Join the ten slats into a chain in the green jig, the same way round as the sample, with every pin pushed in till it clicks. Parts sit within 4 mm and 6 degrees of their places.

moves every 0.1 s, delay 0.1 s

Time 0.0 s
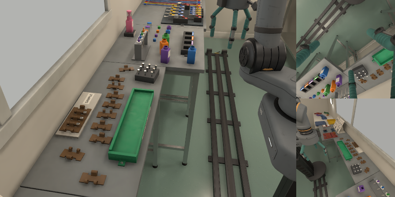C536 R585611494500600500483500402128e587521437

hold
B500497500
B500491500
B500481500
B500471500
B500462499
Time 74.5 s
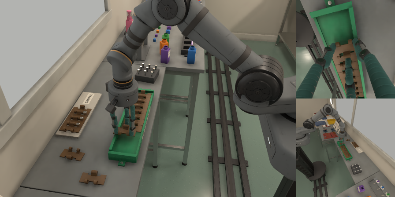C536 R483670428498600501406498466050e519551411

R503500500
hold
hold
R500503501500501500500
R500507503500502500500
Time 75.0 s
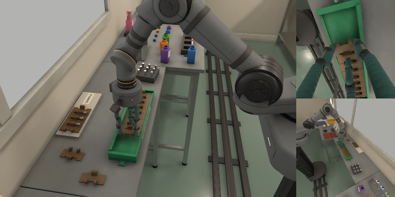C536 R486670428499600500406499466050e520550412

R499509504
R499510504
R500509504
R500507503
R500504502
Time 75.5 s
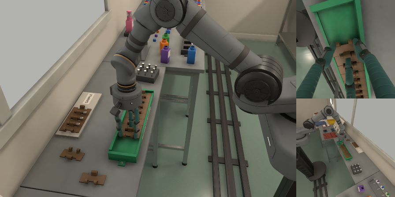C536 R486675430500600500406500467050e518554414

R500502502
R500502501
hold
R500501500
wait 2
R500501500500500500510
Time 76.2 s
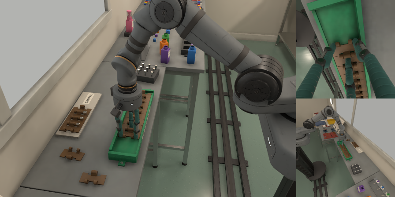C536 R486676431499600500406499467050e518555415

R500501500500500500507
hold
hold
R500496500
R500489500
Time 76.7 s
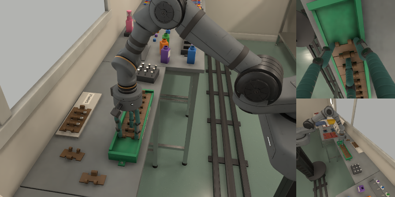C536 R486676431499600500406499467057e517555415

R499485500500498500500
R498485499500495500500
R494489497500487500500
R489496495500476501500
R482500493500466501500
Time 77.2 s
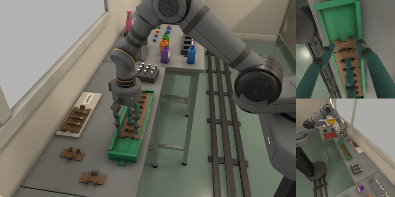C536 R484670430499600500409499458057e519551413

R477500491501460502500
R475500490501457502500
R474500489501456502500
R473500489501456502500
R473501489502456502500
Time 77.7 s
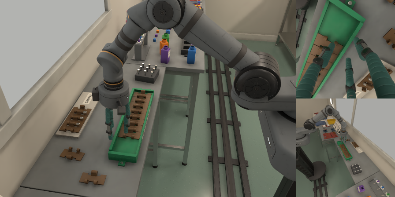C536 R474669426497600500454499411057e515554411

R473500489502456503500
R473500489503456503500
R473500489503456502500
R473500488503456502500
R473500489504456503500
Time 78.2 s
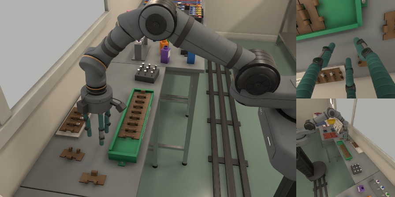C536 R458670419493600500543504410057e509561409

R473500489504456503500
R473500489505456502500
R472500490505456502500
R474501490505458502500
R478501491505460502500
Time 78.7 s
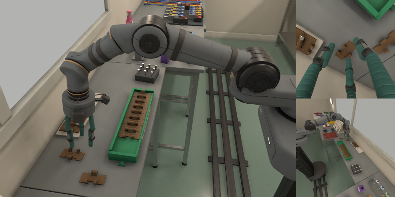C536 R443669413489599501595511472057e505572406

R483500493505466502500
R488499496503477501500
R493499498502487501500
R497500499
hold
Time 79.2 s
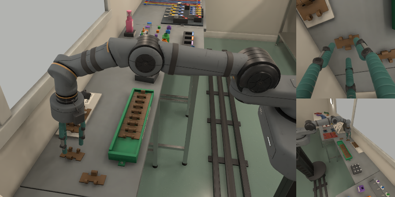C536 R435669409486599502596513525057e502582403

hold
R500506500
R500512500499501500500
R500517500
R499519500
